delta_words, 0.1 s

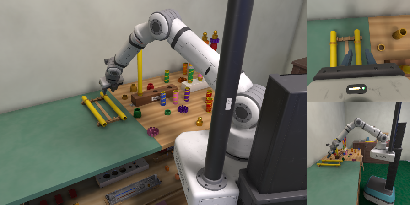R -226 681 1287, -26 83 50, 85 -4 52, 39. Base. Camera 1547, 1 50 86, 100 -1 0

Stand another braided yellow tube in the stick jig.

R left 4 down 13 away 4 tipnear 1 cw 1 tipleft 3
